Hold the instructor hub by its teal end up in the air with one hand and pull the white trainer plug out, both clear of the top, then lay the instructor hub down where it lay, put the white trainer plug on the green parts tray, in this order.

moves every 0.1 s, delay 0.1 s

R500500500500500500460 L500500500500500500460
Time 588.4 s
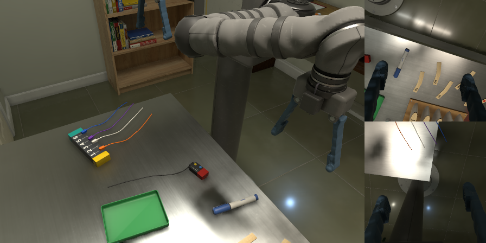C539 R474598496500600500427500568124e420553557 L567611371500600500563500422124e507569424

R495503496500509500460 L506494493504500491460
R488508491499523499460 L516484483510501476460
R481514486498537498500 L526471472516501459500
R476517483498545497460 L531459464520501447460
R474519482498549496467 L529449463519498439460
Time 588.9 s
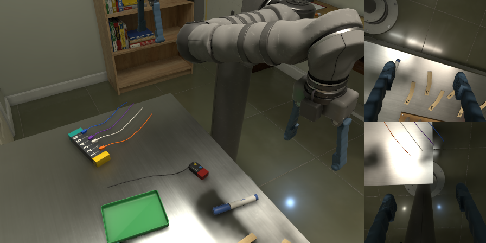C539 R470602493502600498450502587084e419557558 L574605364531594514561492421084e510574420

R474519481499551496500e494528503 L523441463516496434460
R473519481499551496500 L512435467511495432460
R473519481499551496500 L501431471506494431469
R474519481500551495500 L487429475502495430500
R474519481500551495500 L474428480498495430500
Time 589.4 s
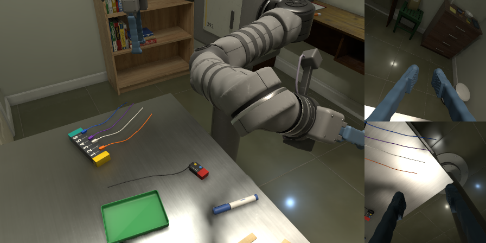C539 R461608486505600496508504600070e417565559 L579583353585542531547462420024e516583412

R474518480500551495500 L459431485495496430500
R473518480501551495500e498528498 L446435491492496431500
R474518480501551494500 L435442496489497432500
R474519481501551493500 L425449502488499433500
R477518483501546494500 L427461506488500441500
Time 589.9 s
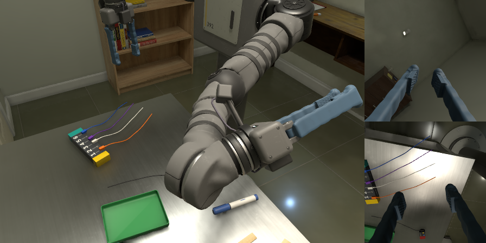C539 R451615479509599492569499572070e416575558 L562558348585463536502433426024e526595405

R480514486501538495500 L436474509489500453500
R484512489502530496500 L447484510490499463500
R487509490501526497500 L455490511490499470500e525510487
R486510490502526496500 L455492513490499470500e526510487
R483512488502533495500 L443494518487500464500e528509486
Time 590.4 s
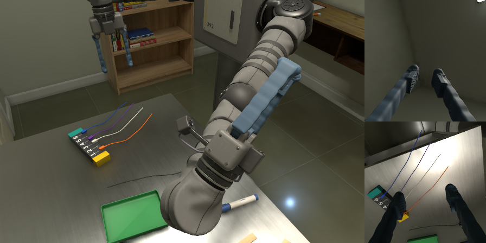C539 R444620473511599489594493533070e416582557 L540549351553427544462434435024e535602401

R479515485503540493500 L430498522485500457500e527504486
R477517483503544493500 L424505528482500454500e527500486
R476517482503545492500 L424512531480500455500e525494486
R476517482504546492500 L425520535478500455500e523489486
R475518482504548491500 L425528538476499455500e518483487
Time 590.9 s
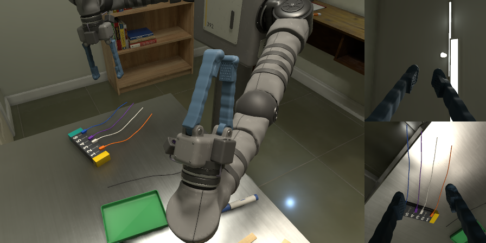C539 R436626467514598487597483480070e417589554 L514549360511420559430452448024e545603396

R474519482505549491500 L427536540472499454500
R474519481505549490500 L430544542470499455500
R474519481505550490500 L436551543466499455500
R474519481506550490500 L442558544463499457500
R473518481506550489500 L450564542458499458500
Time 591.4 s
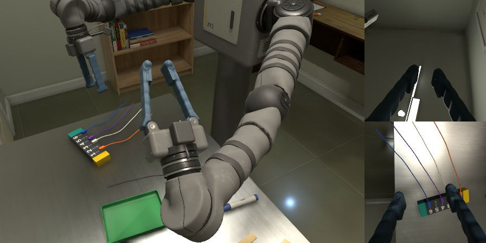C539 R427633460518597483562476425070e420597550 L486563375471452583410484460024e550597392

R474519481507549489500e506511485 L457570540453499460500
R474519481507549488500e506507485 L465574535448500462500
R474519481507549488500e506506484 L473576529443501464500
R474519481507549488500e506503484 L482572518439503469500
R474518480508549488500e507503482 L490565509436505474500
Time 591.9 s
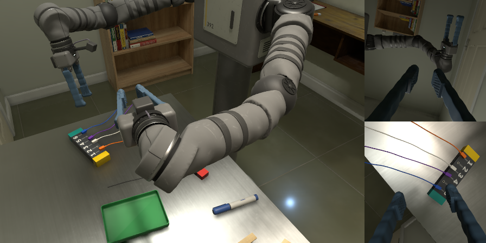C539 R417640453521596480500480402070e422601544 L471590390465527590408508462024e551589390

R474519481508549487500e507501481 L497556498434508478500
R475519481508548487500e508500479 L501548491433511481500
R479525483507542489500 L502535487434516487500
R485531484506533491500 L502520485435521492500
R492535487504521495500 L502508484436526495500
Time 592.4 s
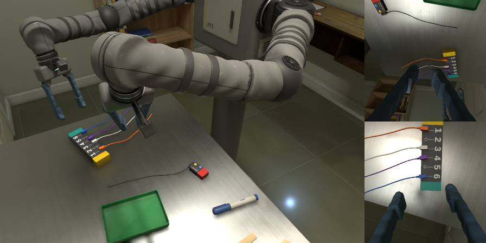C539 R407647445524594477440496420070e425602536 L470611389491592538405503469024e551578390

R498535491 L501500484439527494500e502456504
R501526494 L500498488454521495500e501462504
R501516498500502500500 L500498493472513496500
hold
hold
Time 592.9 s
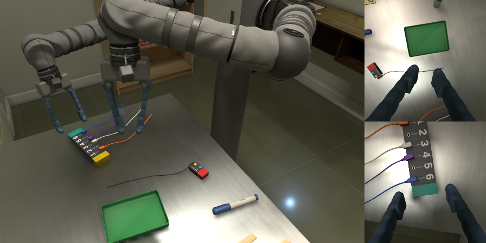C539 R407658442525594476430500429070e428606532 L470611384500597475400499497024e552564390

hold
hold
R502509498
R505517497
R506523495
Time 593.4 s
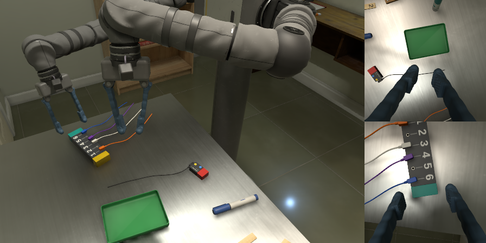C539 R407659442524594476430500429070e429607532 L470611384500596473400499498024e552563391

R506523495
R505519496
R504514497500500501500
R502509498
hold
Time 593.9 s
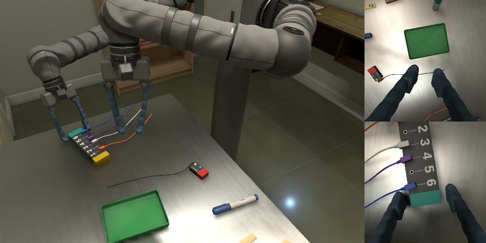C539 R409667441524594476430500429070e431611531 L470611384500596474400499498024e552563391

hold
R500501500500500500460
R500500500500500500460
R501500500500500500460
hold
R500500500500500500460
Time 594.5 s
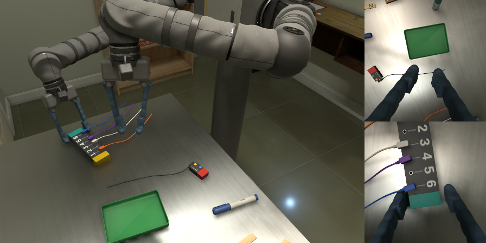C539 R409668440524594476430500429054e431611530 L470611384500596474400499498024e552563391

R500500500500500500490
R500500500500500500490
R500500500500500500490
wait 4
R500494500 L490506510
R500486500 L480512521
R500474500 L469519533
R501465501 L462523540e461506518
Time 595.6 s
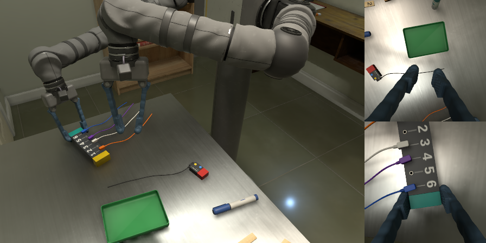C539 R409666440524594476430500429049e431611531 L468613386500596474400499498024e550564391

R504458501 L459525545e457507522
R507456502 L458527547
R509460502499500499500 L457527547
R509468502 L457527547
R506479502 L457527547
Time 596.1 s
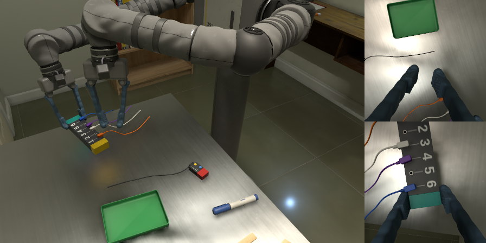C539 R411652441523594476430499429049e428605532 L453622402501596474400500497024e533567399

R503489501 L457527547
L459526545e459512537
L462525542e463509537
L469521534
L477517525
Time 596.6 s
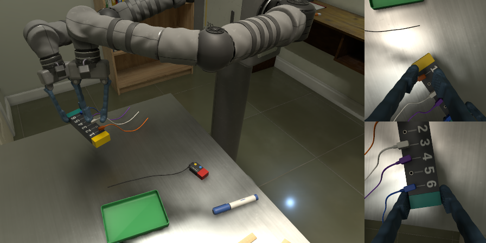C539 R412647441524594476430499429049e427603533 L437632419501596474400500497024e516572413

L486511515
hold
hold
hold
hold
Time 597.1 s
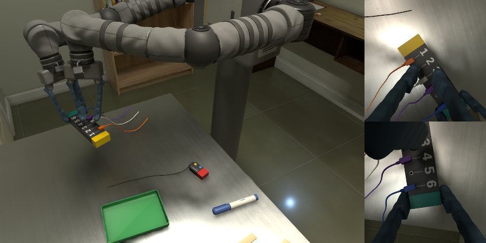C539 R412647441524594476430499429049e427603533 L431637426500596474400500497024e511574419

hold
L499505501501500501500
L499510502
L499514502
L499514501
L500512500
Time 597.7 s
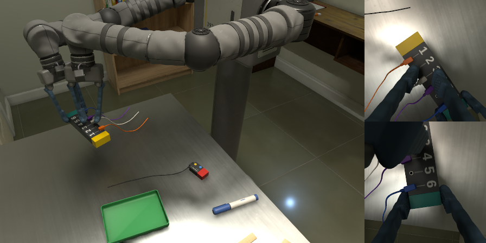C539 R412647441524594476430499429049e427603533 L430639426499597474400499498024e511576419

L500509500
L500506500
L500504500
hold
hold
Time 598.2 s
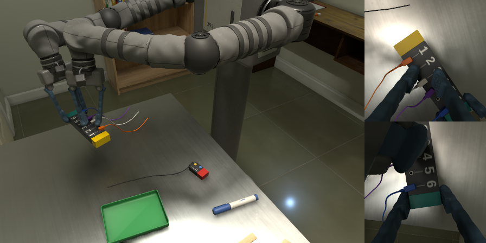C539 R412647441524594476430499429049e427603533 L430642426499597474400499498024e511578419

L500501500500500500476
hold
hold
hold
hold
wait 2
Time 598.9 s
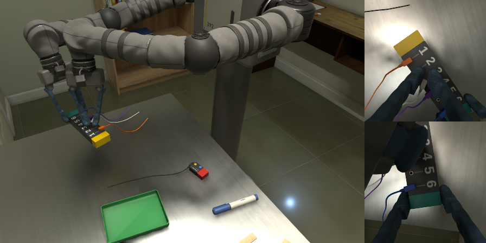C539 R412647441523594476430499429049e427603533 L430643426499597474400499498007e511578419

hold
hold
hold
hold
L500499501507501500500
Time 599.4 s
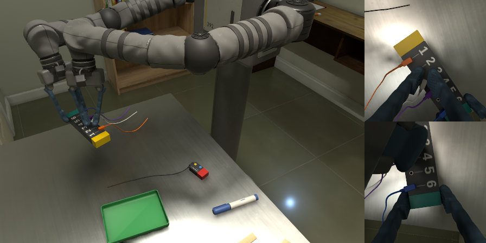C539 R412647441524594476430499429049e427603533 L430643426499597474400499498007e511578419

L500499501513501500500
L500499501519501500500
L500499501521500500500
L500498502522500500500
L500497502522500500500
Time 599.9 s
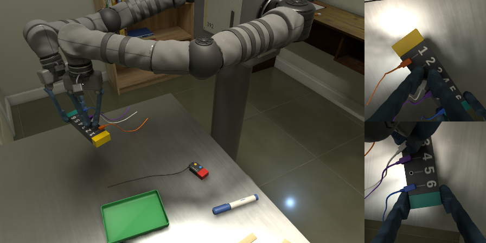C539 R412647441524594475430499429049e427603533 L430643426499600492400499498007e513580417

L500497502522500500500
L500496502522500500500
L500496502523500500500
L500496502522500501500
L500494502517500501500
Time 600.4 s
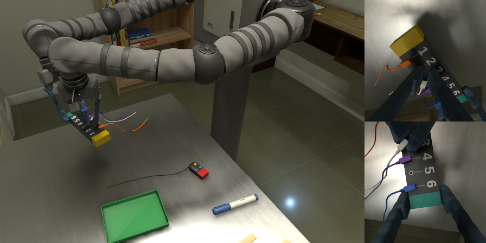C539 R412647441524594476430500429049e427603533 L430642427499597524400500498007e514584415

L500491502
L500485502
L500483500
L500485499
hold
